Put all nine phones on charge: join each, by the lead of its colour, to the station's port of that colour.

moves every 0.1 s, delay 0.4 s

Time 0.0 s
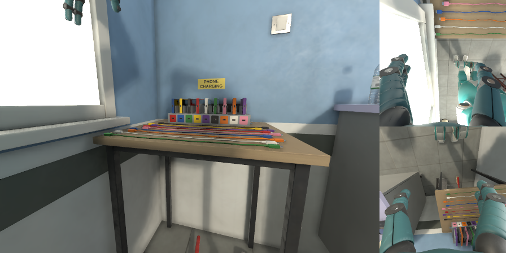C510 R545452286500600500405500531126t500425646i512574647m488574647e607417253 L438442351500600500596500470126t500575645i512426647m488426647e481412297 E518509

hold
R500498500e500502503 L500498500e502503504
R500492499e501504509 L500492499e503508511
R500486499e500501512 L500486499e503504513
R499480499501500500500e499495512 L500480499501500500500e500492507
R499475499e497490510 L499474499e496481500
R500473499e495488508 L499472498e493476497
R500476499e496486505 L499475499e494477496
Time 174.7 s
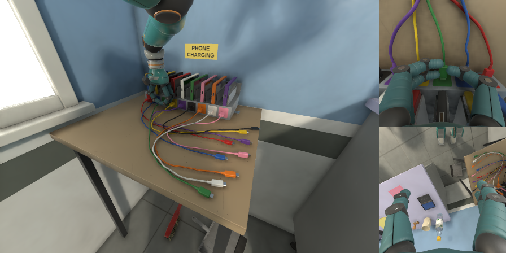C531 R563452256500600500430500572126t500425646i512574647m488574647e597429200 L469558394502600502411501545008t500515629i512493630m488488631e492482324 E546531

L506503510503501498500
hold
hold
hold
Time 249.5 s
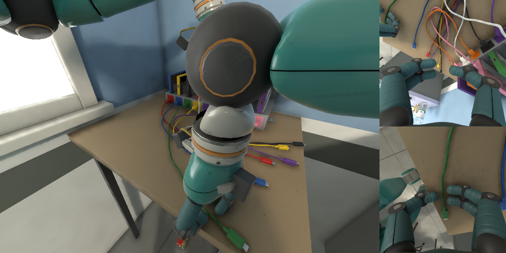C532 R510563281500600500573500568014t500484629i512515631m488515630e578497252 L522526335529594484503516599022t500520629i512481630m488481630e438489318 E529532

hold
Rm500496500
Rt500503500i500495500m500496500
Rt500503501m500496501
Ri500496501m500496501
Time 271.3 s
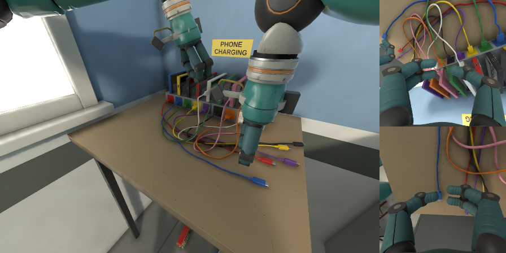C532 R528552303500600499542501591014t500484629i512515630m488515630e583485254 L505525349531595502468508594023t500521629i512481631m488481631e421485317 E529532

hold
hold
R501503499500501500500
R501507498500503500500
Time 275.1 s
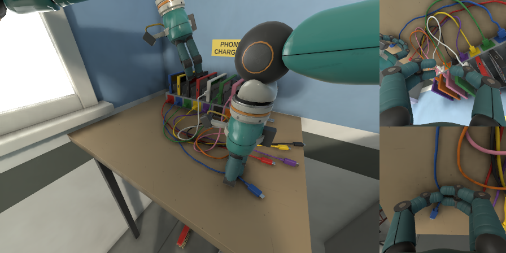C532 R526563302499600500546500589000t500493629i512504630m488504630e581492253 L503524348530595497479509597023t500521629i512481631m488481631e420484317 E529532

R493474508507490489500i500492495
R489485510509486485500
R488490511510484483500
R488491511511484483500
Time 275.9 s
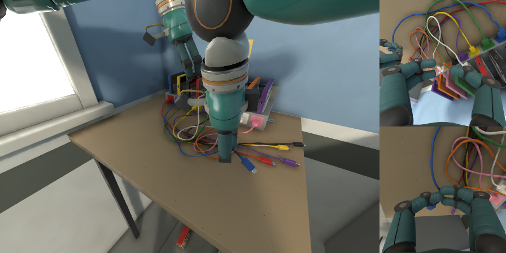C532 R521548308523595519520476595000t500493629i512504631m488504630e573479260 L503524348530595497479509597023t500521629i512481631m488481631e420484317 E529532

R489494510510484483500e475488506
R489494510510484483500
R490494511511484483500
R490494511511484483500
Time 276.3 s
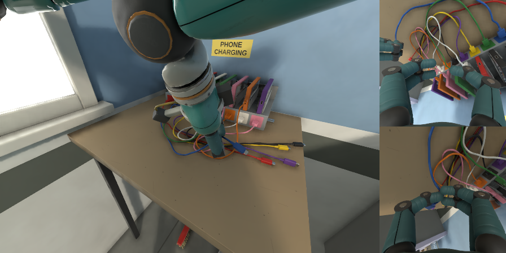C532 R517545313539582542488459590000t500493629i512504631m488504630e562474264 L503524348530595497479509597023t500521629i512481631m488481631e420484317 E529532

R490494510511484483500
R491494510510484484500 L501501499
R491495511510484484500 L505501496499502500500
R492495512511484483500 L512502492499505500500
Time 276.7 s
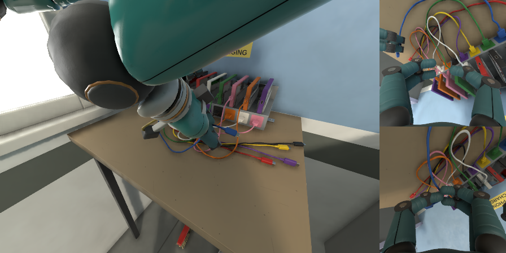C532 R513541318545562565455453576000t500493629i512504631m488504630e551470266 L503524348530595497479509597023t500521629i512481631m488481631e420484317 E529532

R493496515511484484500e482496499 L523503486498508500500
R494497518509485485500 L531503480497511500500
R498499521506490489500 L533503478497512499500
R502501520504495494500 L529503480497511499500
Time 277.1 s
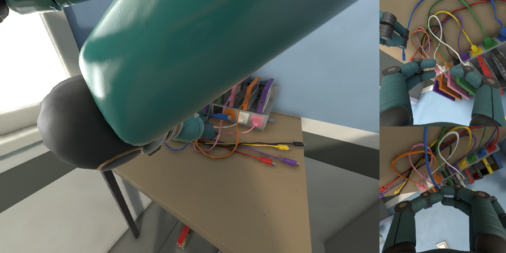C532 R508538325538535586424459550000t500493629i512504631m488504630e540468266 L505524346530595495483510598023t500521629i512481631m488481631e422485317 E529532

R503502515502497498500 L521502486498508500500
R503502510 L513501491499505500500
R502501505 L506500495
hold
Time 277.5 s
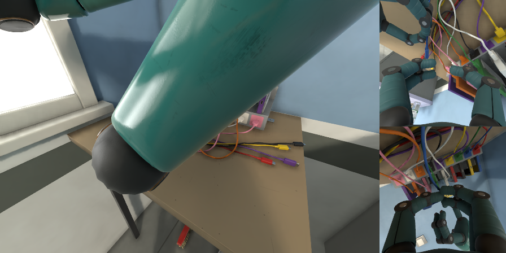C532 R507537333528520594411468534000t500493629i512504631m488504630e536469265 L518526337529595486499515599023t500521629i512481631m488481631e434487319 E529532

hold
hold
hold
L497503501498500500500
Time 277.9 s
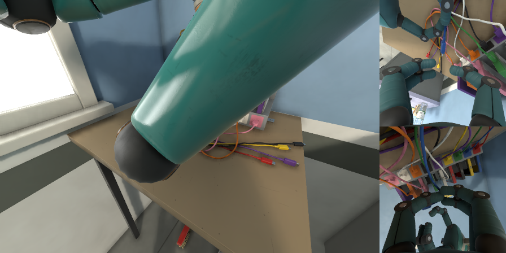C532 R507537336527519594411468532000t500493629i512504631m488504630e536469265 L522526335528595484504516599023t500521629i512481631m488481631e438487319 E529532

L494506501495501500500
L490509502491501501500
L487513502488501501500
L487517501487501501500
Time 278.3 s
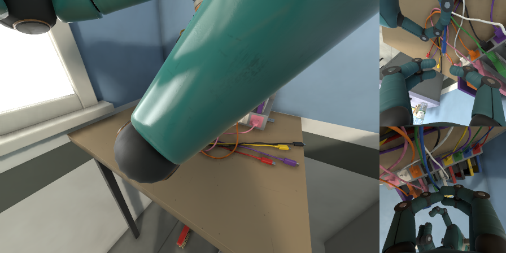C532 R507537336527520594411468532000t500493629i512504631m488504630e536469265 L522526335528595484504516599023t500521629i512481631m488481631e438487319 E529532

L488518500488502502500
L494515498492501501500
L499511497
L501508497
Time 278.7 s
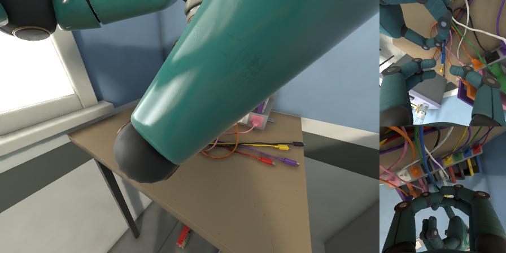C532 R507538336527520594411468532000t500493629i512504631m488504630e537469265 L517531335527591469505531595023t500521629i512481631m488481631e437489318 E529532

L501505498
L501502499
hold
hold
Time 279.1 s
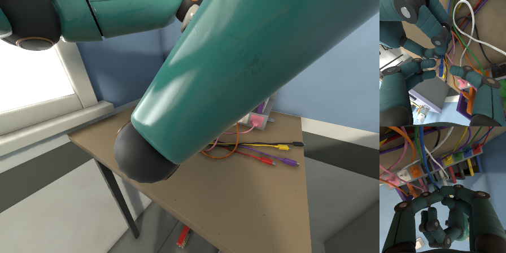C532 R507537336527520594411468532000t500493629i512504631m488504630e537469265 L515537334526588460506540592023t500521629i512481631m488481631e438493317 E529532

L500498500t500498500i500501500
L500497500500501501500t500496499i500503499m500503499
Lt500496500i500504500m500504500
Lt500496500i500505500m500505500
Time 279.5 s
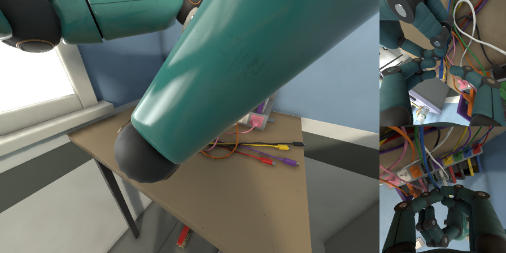C532 R507537336527520594411468532000t500493629i512504631m488504630e537469265 L515537334526588460506540592023t500521629i512481631m488481631e438493317 E529532

Li500505500m500505500
Lt500497500i500505500m500505500
Lt500497500i500505500m500505500
Lt500497500i500505500m500505500
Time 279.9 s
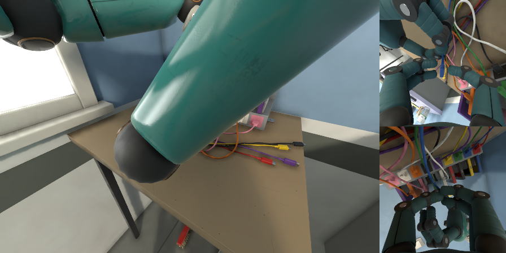C532 R507538336527520594411468532000t500493629i512504631m488504630e536469265 L515537334524588460506540592016t500517629i512484631m488484631e438493317 E529532

Lt500496500i500505500m500505500
Lt500496500i500505500m500505500
Lt500499499i500502499m500502499
Lt500492495i500507496m500507496
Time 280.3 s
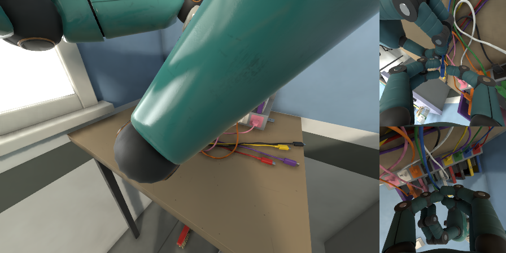C532 R507538336527520594411468532000t500493629i512504631m488504630e537469265 L515537334524588460506540592008t500514629i512489631m488489631e438493317 E529532

Lt500486491i500512493m500512493
Lt500484489i500514491m500514491
Li500513492
Lm500514492
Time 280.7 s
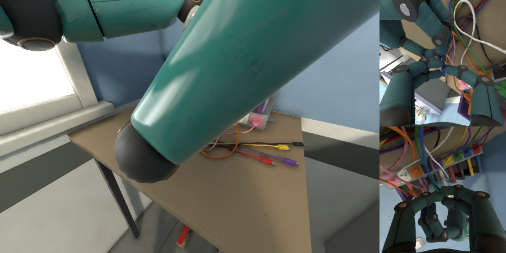C532 R507538336527520594411468532000t500493629i512504631m488504630e537469265 L515537334524588460506540592003t500512630i512492631m488492631e438493317 E529532

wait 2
R500500499t500508495i500494496m500494497
R499500498t500502497i500500498m500500498
Rt500495499i500508499m500507500
Rt500492500i500510500m500510500
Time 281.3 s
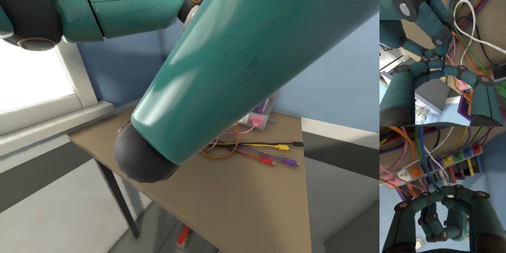C532 R507537336527520594411468532000t500493629i512504631m488504630e537469265 L515537334524588460506540592002t500511630i512494630m488492631e438493317 E529532

Rt500491501i500510501m500510501
R500500499t500496501i500505501m500505501
R499499497t500498500i500503500m500503500
R499498493t500499500i500501500m500501500
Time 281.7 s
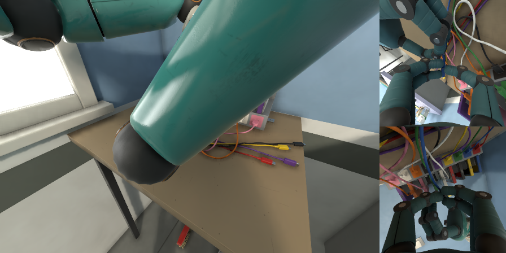C532 R507537336527520594411468532003t500489628i512509630m488509630e536469265 L515537334524588460506540592001t500511630i512494630m488492631e438493317 E529532

R498497487499501501500
R497496482498503502500e499493500
R502495479496507506500e503492500
R507495478494511511500e512492501
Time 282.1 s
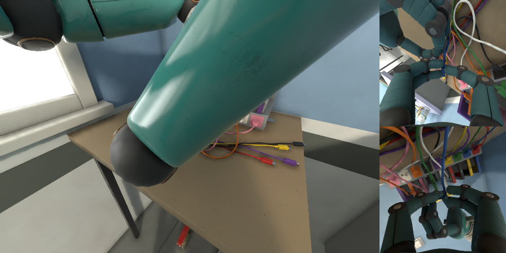C532 R507537335527520594411468532013t500485629i512515630m488514630e536469265 L515537334524588460506540592001t500511630i512494630m488492631e438493317 E529532

R513495483492515515500e519493501
R516497488490516517500
R518496491490517517500 L500499500
R519498491490517517500
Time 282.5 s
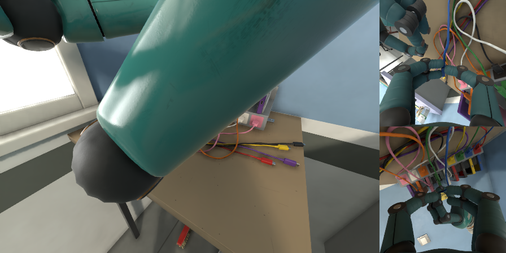C532 R508535325534528590418462543013t500484629i512515630m488515630e539466265 L515537334525588460506540592001t500511630i512494630m488492631e439493317 E529532

R519498492490516516500
R519497492490516516500
R519497492490517517500
R519498492490517517500e528499494
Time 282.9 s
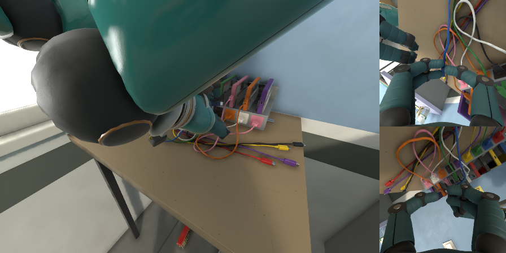C532 R514535320544549576440453565014t500484629i512515630m488515630e547464266 L515537333524588460506540592001t500511630i512494630m488492631e438493317 E529532

R519498492491516517500e528499493
R519497492491516517500 L499500501500499500500
R520498492490517517500 L495500505501496501500
R520498493490517517500 L489500511503492501500
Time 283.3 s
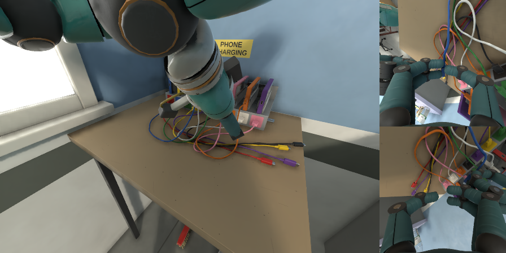C532 R523534316545570555471453584014t500484629i512515630m488515630e561464264 L515537333524588460506540592001t500511630i512494630m488492631e438493317 E529532

R520498492490516517500 L479500519505486502500
R520498492490516516500 L471499526506481504500
R520498492490516516500 L466499532507478505500
R520499492490516516500 L464499534508475504500e467489497
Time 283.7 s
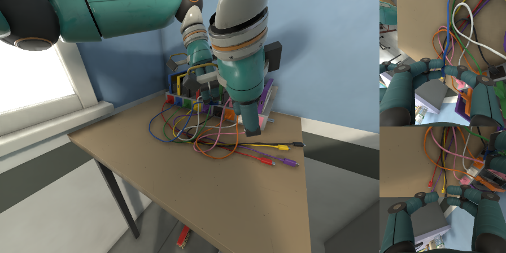C532 R531533312535588533505463593014t500484629i512515630m488515630e574465261 L514537335525589462502539592001t500511630i512494630m488492631e437493317 E529532

R518499493491514515500 L463500534508475504500
R515499494493512513500 L463500535509475505500
R511500495495509509500 L464500535509475505500
R507500497496506505500 L465500536508475505500
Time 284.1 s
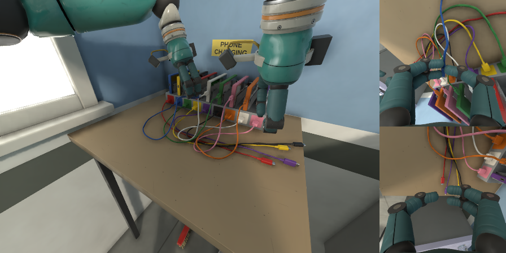C532 R540533307517598512536483592014t500484629i512515630m488515630e586468255 L501537348529594480472529592001t500511630i512494630m488492631e426491316 E529532

R503500499 L468502536507476504500
L473505537507478504500
L484507531506484503500
L495508524504491502500
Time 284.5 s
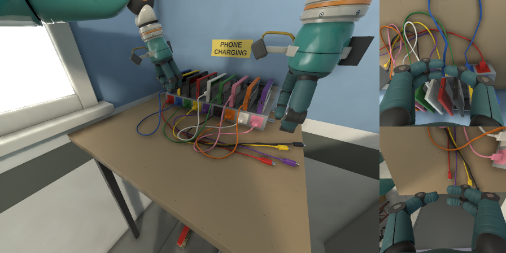C532 R545533305501600501552499585014t500484629i512515630m488515630e594472249 L484537364525597503437514576001t500511630i512494630m488492631e413487314 E529532

L502509519502496502500
L505508515501498501500
L506506509
L504504505
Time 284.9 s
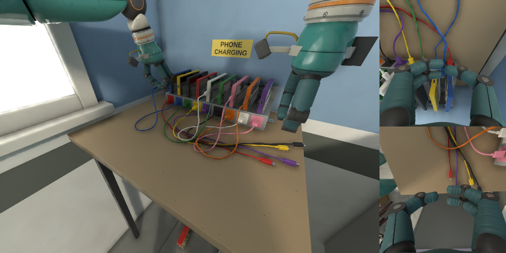C532 R546533305500600500553500585014t500484629i512515630m488515630e594472249 L474539379517597518417504556001t500511630i512494630m488492631e412486314 E529532

L502502503
hold
hold
hold
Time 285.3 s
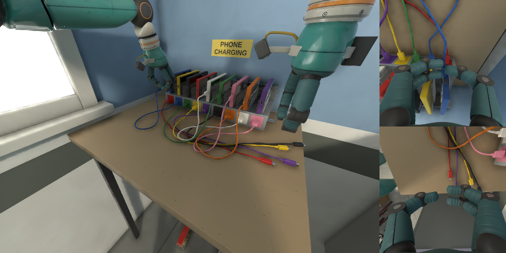C532 R546533305500600500553500585014t500484629i512515630m488515630e594472249 L476543385515597520416503554001t500511630i512494630m488492631e419487316 E529532

L499499501t500480485i500516490m500517489
L499499504t500479484i500517489m500518488
L500499507
L500499508500501500500t500479483
L501499508
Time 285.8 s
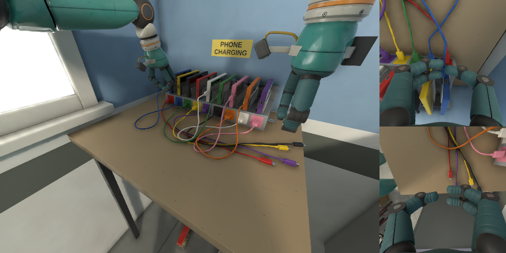C532 R546533305500600500553500585014t500484629i512515630m488515630e594472249 L476543385515597520416502554001t500511630i512494630m488492631e420487316 E529532

L502499507
L503500505
L502500504
L502500504
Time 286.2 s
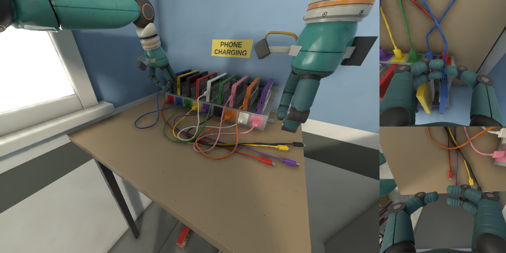C532 R546533305500600500553500585014t500484629i512515630m488515630e594472249 L476543387516597520416502554001t500511630i512494630m488492631e422487317 E529532

L502500503500500500500
hold
L502500503
hold
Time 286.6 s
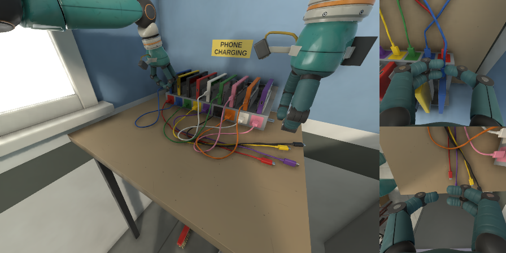C532 R546533305500600500553500585014t500484629i512515630m488515630e594472249 L477542390515597519416502554001t500511630i512494630m488492631e425486317 E529532

hold
L503500503
L503500504501500499500
L504500505
L505500506502500499500
L505500507502500499500
L505500507502500499500
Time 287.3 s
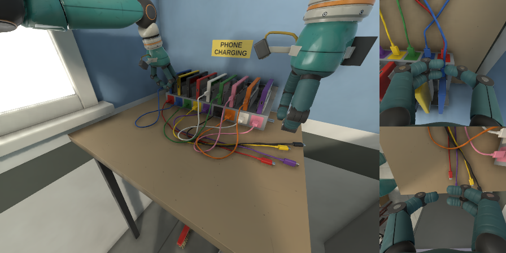C532 R546532305500600500553500585014t500484629i512515630m488515630e594472249 L477543390516597520416503554001t500511630i512494630m488492631e425487318 E529532

L505500506502500499500
L505500505
hold
hold
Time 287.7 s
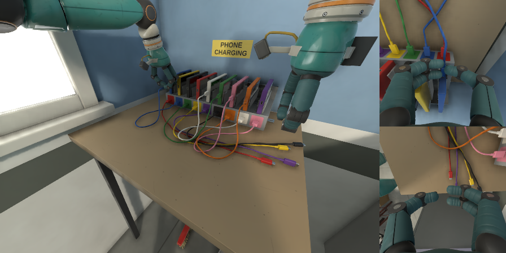C532 R546532305500600500553500585014t500484629i512515630m488515630e594472249 L477543391516596521416502554001t500511630i512494630m488492631e425487318 E529532

L503500503
L501500501t500485488i500511492m500513491
L500500500500500500500t500496496i500500498m500502497
Lt500504499i500492500m500493499
L500500500t500506500i500490501m500492500
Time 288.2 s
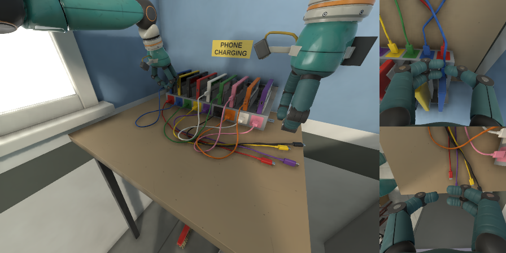C532 R546532305500600500553500585014t500484629i512515630m488515630e594472249 L478543391516596522416502554001t500511630i512494630m488492631e425487318 E529532

L500499500t500506500i500490501m500492500
L499496499i500495501m500496501
L498492497t500501500i500499500m500499500
R498503502 L496485493i500501500
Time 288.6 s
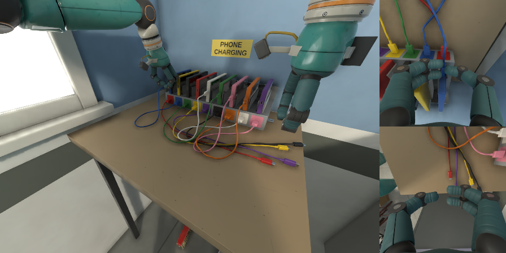C532 R546533305500600500553500585014t500484629i512515630m488515630e594472249 L477543391516596522416502554004t500512629i512492629m488490630e424487317 E529532

R497507504500499500500 L494480487500501500500t500503501i500497500m500497500
R494514507500497500500 L497477477499506500500
R492519511500495500500e489507508 L503478467499513499500t500503500e475489495
R491524514500495500500 L512482462499519499500
